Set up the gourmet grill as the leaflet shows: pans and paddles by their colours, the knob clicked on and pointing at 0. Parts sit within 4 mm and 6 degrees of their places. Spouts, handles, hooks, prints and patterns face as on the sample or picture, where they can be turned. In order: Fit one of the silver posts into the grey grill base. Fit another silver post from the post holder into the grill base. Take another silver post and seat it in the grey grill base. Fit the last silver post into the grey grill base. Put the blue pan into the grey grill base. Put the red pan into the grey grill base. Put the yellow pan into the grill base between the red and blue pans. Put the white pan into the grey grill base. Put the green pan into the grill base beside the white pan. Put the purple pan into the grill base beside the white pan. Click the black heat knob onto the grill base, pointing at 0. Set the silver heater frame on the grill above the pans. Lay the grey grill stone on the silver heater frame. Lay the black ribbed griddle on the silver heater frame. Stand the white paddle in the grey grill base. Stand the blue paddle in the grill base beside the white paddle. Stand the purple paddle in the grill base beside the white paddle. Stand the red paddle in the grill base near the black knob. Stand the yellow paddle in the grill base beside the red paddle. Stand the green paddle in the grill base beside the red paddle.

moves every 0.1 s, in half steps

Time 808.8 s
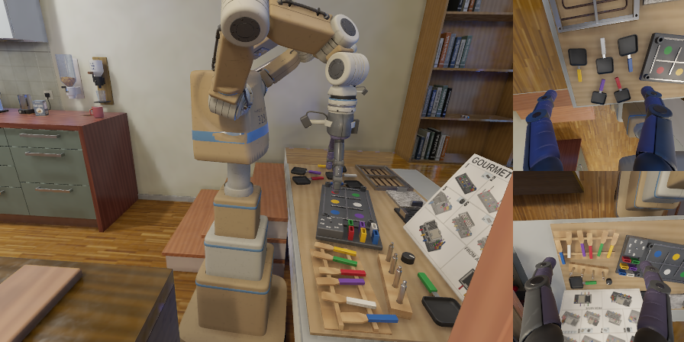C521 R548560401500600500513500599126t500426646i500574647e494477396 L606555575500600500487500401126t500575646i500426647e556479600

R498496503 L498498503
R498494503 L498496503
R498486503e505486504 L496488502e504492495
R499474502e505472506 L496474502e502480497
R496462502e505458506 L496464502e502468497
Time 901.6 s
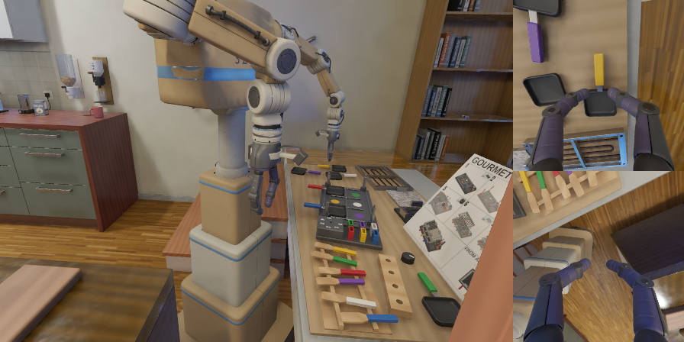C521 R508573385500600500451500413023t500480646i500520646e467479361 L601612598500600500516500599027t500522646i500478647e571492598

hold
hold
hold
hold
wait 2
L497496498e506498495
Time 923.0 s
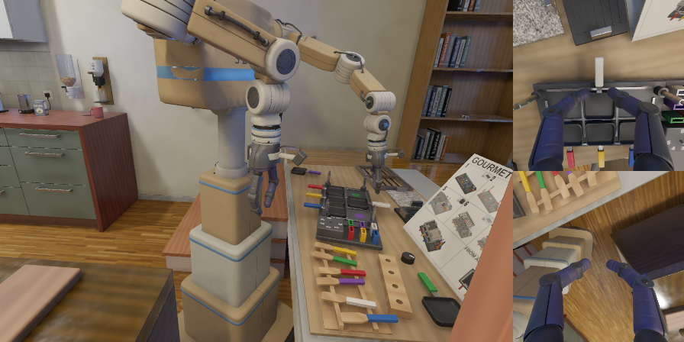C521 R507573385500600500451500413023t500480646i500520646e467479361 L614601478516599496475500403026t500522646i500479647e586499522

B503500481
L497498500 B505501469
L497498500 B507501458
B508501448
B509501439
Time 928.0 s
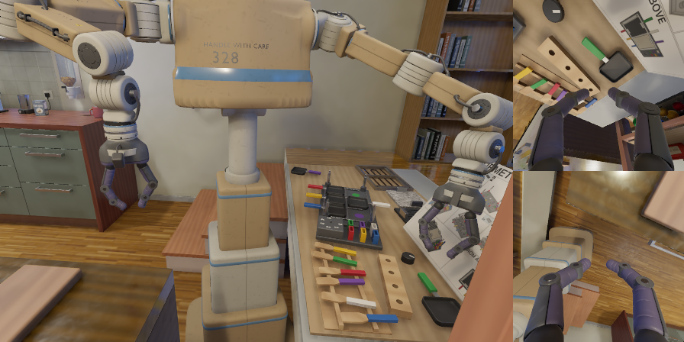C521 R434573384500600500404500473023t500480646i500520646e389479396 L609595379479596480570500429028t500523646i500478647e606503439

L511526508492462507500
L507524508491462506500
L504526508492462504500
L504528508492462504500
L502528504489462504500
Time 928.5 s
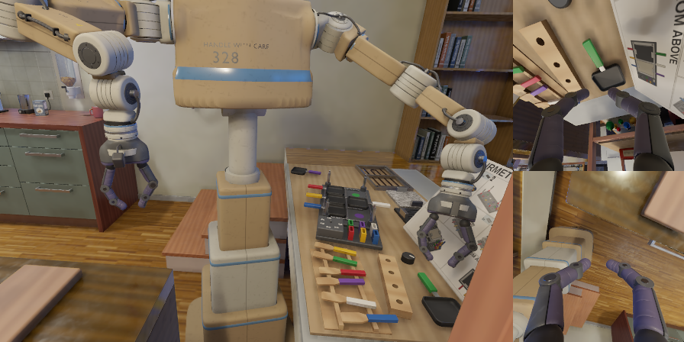C521 R434573384500600500404500473023t500480646i500520646e389479396 L611602380484593467590500456028t500523646i500478647e611511450

L499528504489462504500
L499528504490462503500
L499526504489462502500
L496524505490466500500
L496520505492472501500
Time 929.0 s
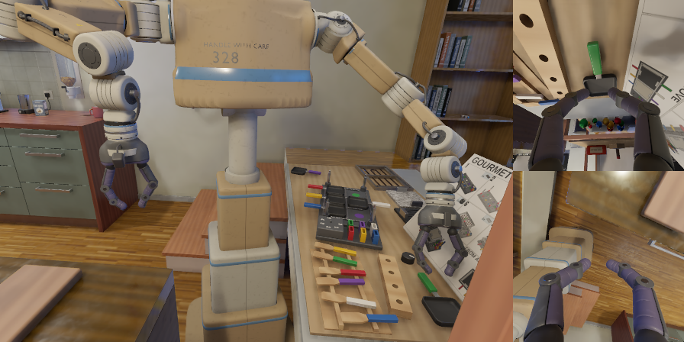C521 R434573384500600500404500473023t500480646i500520646e389479396 L612610380495589455599500489028t500523646i500478647e610520460

L496510502494484501500
hold
hold
hold
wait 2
L497496500
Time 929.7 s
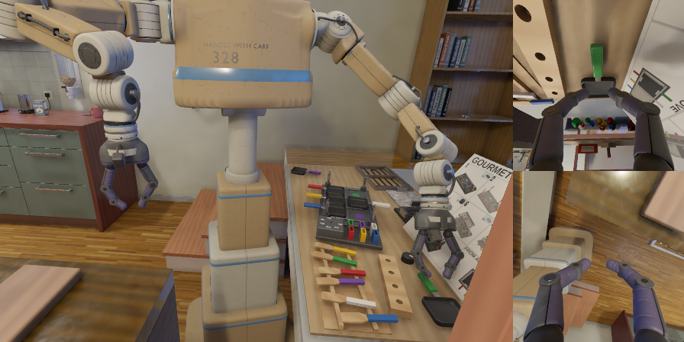C521 R434573384500600500404500473023t500480646i500520646e389479396 L612612380498588453600500496028t500523646i500478647e609522462

hold
hold
hold
L499510502
L499526502
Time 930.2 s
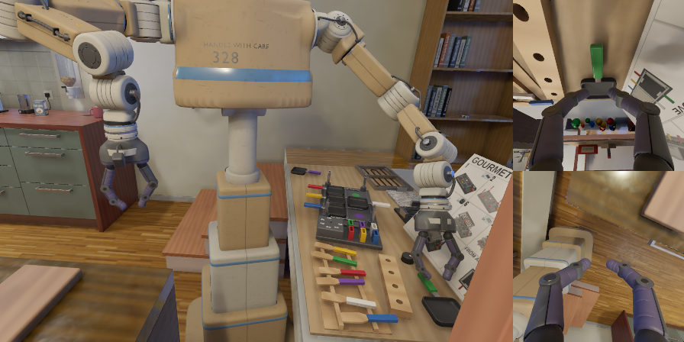C521 R434573384500600500404500473023t500480646i500520646e389479396 L612614380498588453600500496028t500523646i500478647e608522461

L499538502
L499540502
L499530502
L499518502t500495500i500505500
L498508503t500490500
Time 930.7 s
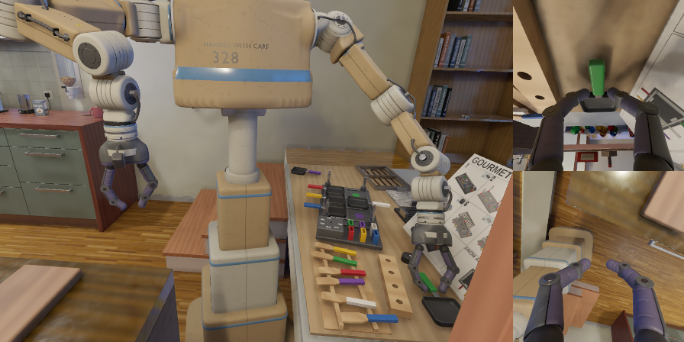C521 R434573384500600500404500473023t500480646i500520646e389479396 L612623379498588453600500496023t500520646i500480647e601525454

L498502503t500496500i500505500
Lt500495500i500505500
Lt500497500i500505500
Lt500496499i500506498
Lt500488494i500519491
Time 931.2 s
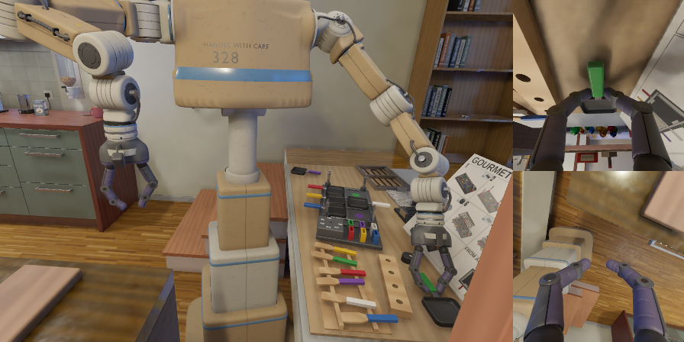C521 R434573384500600500404500473023t500480646i500520646e389479396 L612623379498588453600500496014t500515646i500484647e600525454

L499494504t500481490i500529484
L499478502500502500500t500483491i500526486
L500458503500506500500t500481491i500528485
L502428504500516500500t500479490i500531484
L500404507500526500500t500478489i500532482
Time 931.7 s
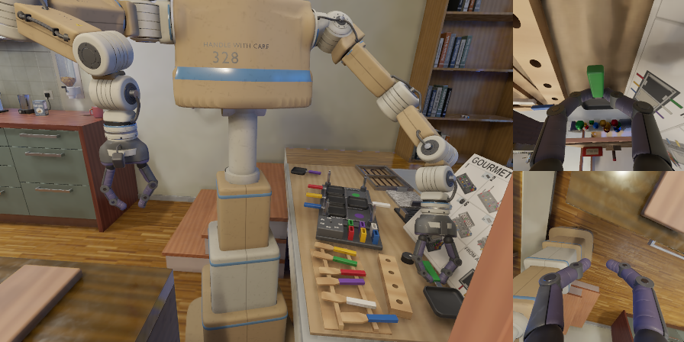C521 R434573384500600500404500473023t500480646i500520646e389479396 L612613379495588453599500488011t500513645i500486646e607522458

L502390514497534500500
L502394527499536502500i500532483
L504402551499538502500
L504420571499536502500
L507444593499536502500
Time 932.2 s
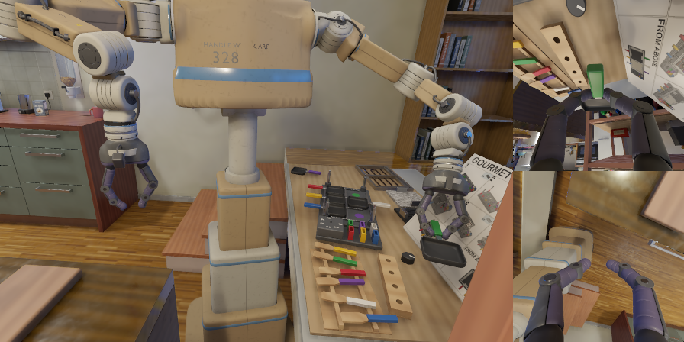C521 R434573384500600500404500473023t500480646i500520646e389479396 L613589391481588456591499458011t500513645i500485646e623508471

L506468605498536503500t500479490i500531483
L509484612498538503500
L509494612500538503500
L509498612500536503500
L507496610499536502500
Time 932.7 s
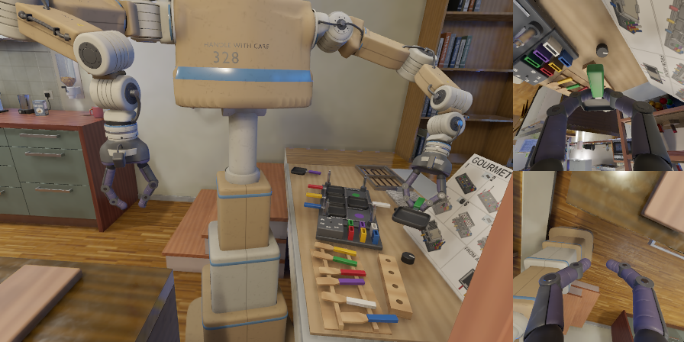C521 R435573384500600500404500473023t500480646i500520646e389479396 L615587420466587464573500431011t500513645i500485646e630495489

L507496613499536502500
L507496610499536502500
L507498610499536502500t500480490i500530484
L507498610499536502500
L507498610500536503500
